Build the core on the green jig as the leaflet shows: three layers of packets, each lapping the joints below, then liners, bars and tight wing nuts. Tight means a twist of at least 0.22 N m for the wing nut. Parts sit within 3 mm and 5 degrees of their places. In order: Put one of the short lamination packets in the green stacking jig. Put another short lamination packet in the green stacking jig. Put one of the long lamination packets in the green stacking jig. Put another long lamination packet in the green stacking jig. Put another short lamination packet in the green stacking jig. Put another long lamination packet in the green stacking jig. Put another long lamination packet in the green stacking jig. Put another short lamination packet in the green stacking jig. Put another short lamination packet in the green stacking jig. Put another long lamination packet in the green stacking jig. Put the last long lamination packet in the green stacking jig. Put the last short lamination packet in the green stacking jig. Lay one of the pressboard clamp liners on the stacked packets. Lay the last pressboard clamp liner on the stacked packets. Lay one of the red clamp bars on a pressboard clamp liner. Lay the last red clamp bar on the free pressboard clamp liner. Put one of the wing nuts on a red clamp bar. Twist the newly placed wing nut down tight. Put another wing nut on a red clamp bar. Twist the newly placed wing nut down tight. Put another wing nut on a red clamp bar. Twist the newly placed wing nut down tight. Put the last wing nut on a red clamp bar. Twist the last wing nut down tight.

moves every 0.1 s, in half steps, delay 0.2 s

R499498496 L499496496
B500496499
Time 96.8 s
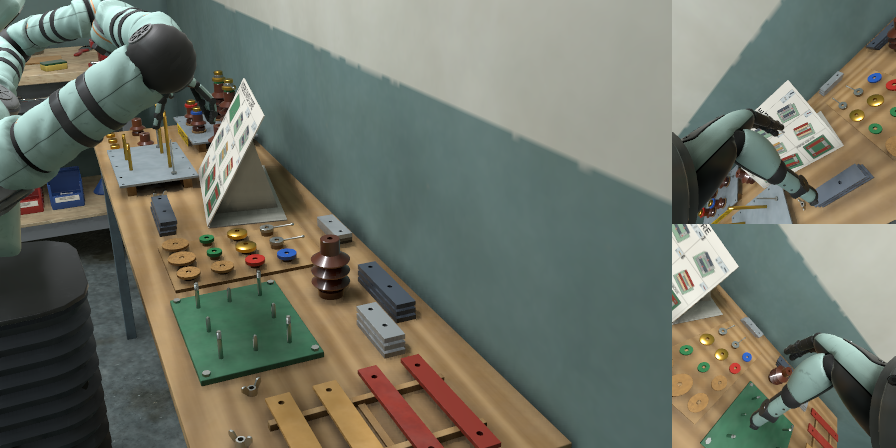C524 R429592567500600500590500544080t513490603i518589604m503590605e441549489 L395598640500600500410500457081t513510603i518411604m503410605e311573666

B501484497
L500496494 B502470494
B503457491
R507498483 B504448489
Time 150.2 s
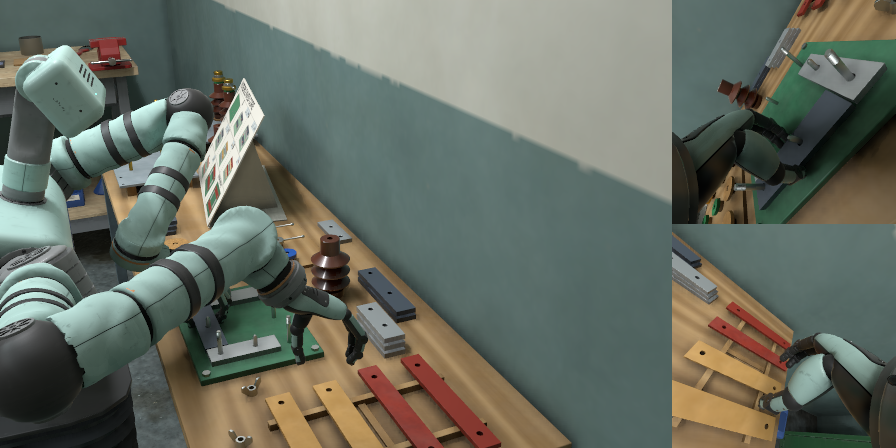C524 R495640449499600500599501512053t513507605i518572605m503572605e429600384 L440672525496599516407502464038t513487605i518437605m504436606e430589572

Lt500504500i500492500
Li500492500
hold
L498490501500498500500t500504500i500493499m500496500
L498474501500492500500i500495499
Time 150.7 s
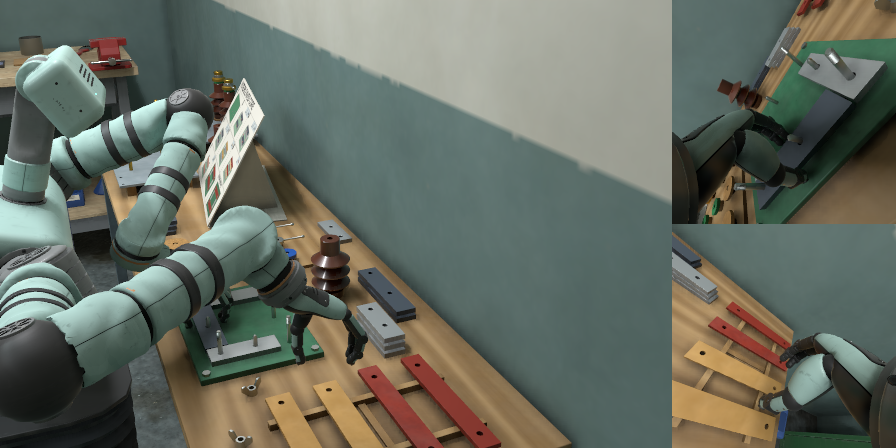C524 R495640449499600500599501512053t513507605i518572605m503572605e429600384 L440672525495599516407502464048t513491605i518429606m503431606e430589572

L497462503499484498500t500503500i499500500
L494458508497472499500t500501500i500503501
L494460515498464501500
L492466521498464501500t500499500i500502500
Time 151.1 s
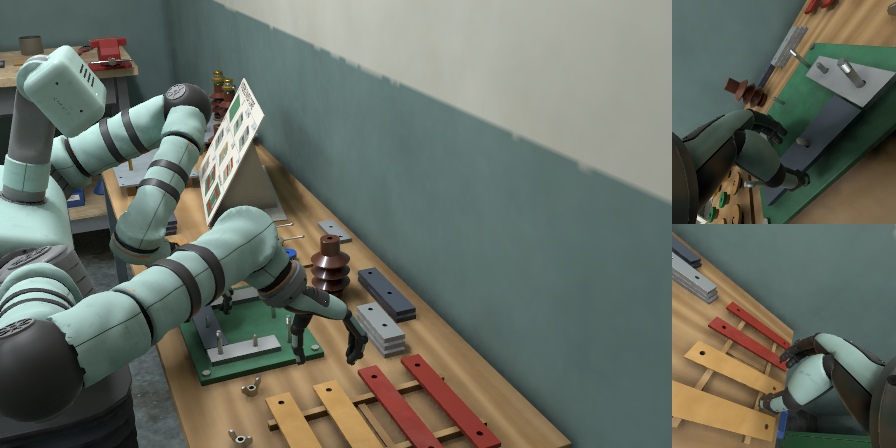C524 R495640449499600500599501512053t513507605i518572605m503572605e429600384 L440668526495599516409502458056t513494605i518424605m503428606e429587572

L490470527499464498500
L488472529499464498500
L487476532499462498500
L488478533499462498500e494500525
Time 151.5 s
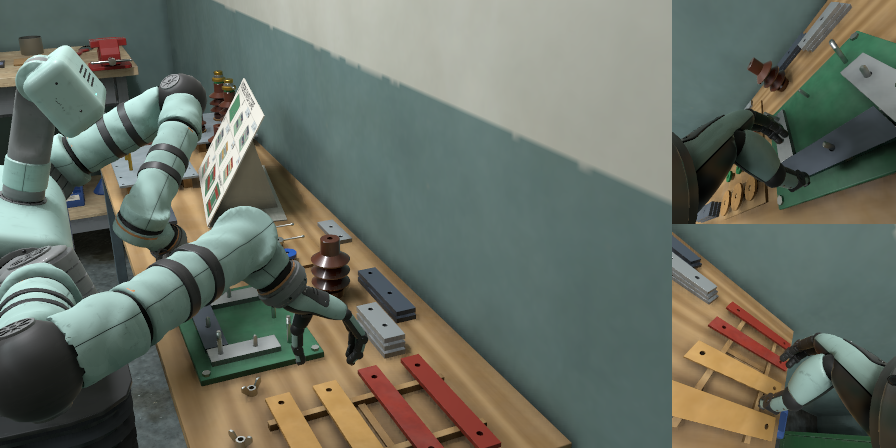C524 R495640449499600500599501512053t513507605i518572605m503572605e429600384 L438660530491599512424501435054t513494605i518427605m503427606e427583575

L486482534500464500500
L486486536500464500500
L485486538499464498500
L485488537499464498500
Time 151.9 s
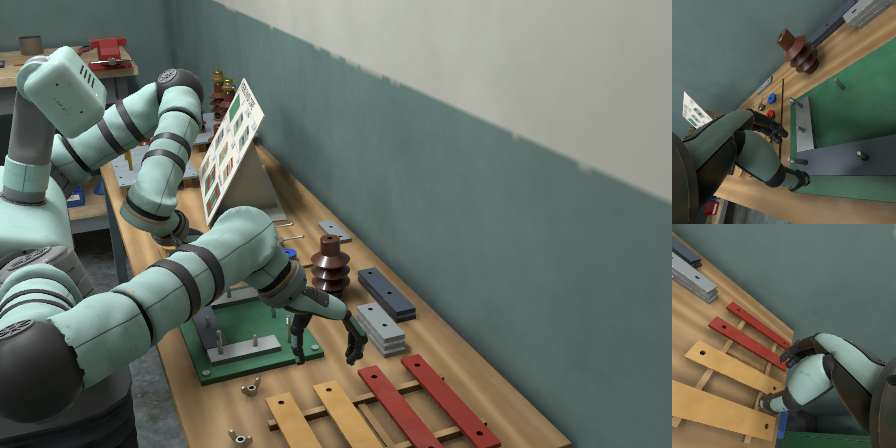C524 R495640449499600500599501512053t513507605i518572605m503572605e429600384 L436656537489599508446501416054t513494605i517427605m503427606e425582580

L485490537499462498500
L485492538500462500500
L485492538500464500500
L483494539501464497500
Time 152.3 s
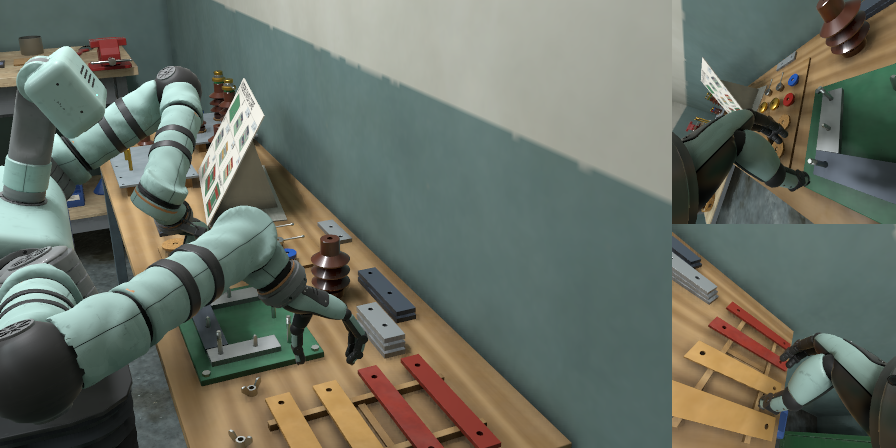C524 R495640449500600500599500512053t513507605i518572605m503572605e429600384 L433654545489599504472501404054t513494605i517427605m503427606e422582587

L483494539501464497500
L483494537501464497500e488520540
L485496537499464498500e486522540
L485498538500462500500
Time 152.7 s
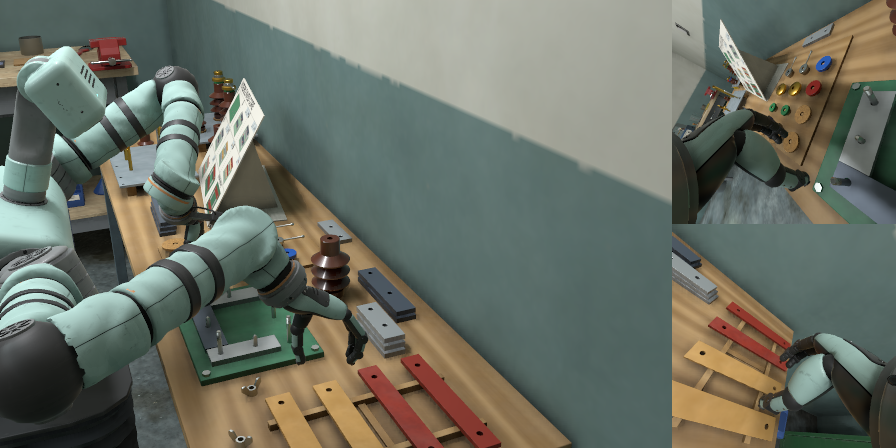C524 R495640449499600500599501512053t513507605i518572605m503572605e429600384 L430653553490599501499501400054t513494605i517427605m503427606e419584595

L483496539502462499500
L483498537501464497500
L485498537501464497500
L485498538501464497500
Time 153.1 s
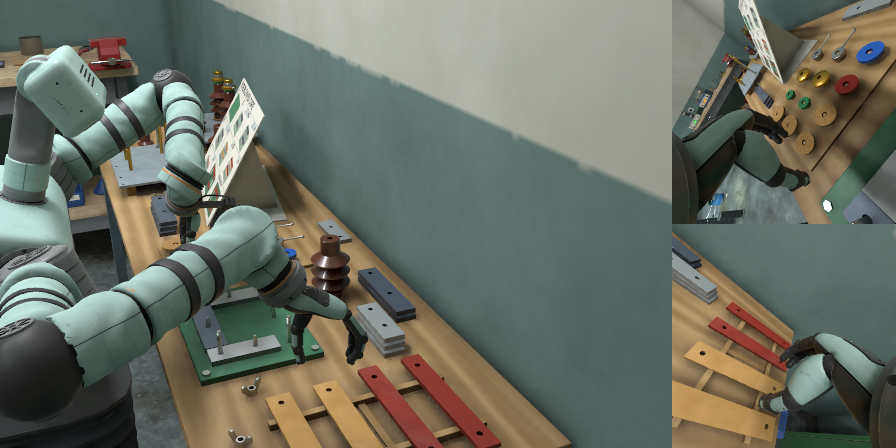C524 R495640449499600500599501512053t513507605i518572605m503572605e429600384 L427652561491600498528501404054t513494605i517427605m503427606e415587604

L483498539501464497500
L483496537502464499500
L483496537502462499500
L485498537502462499500
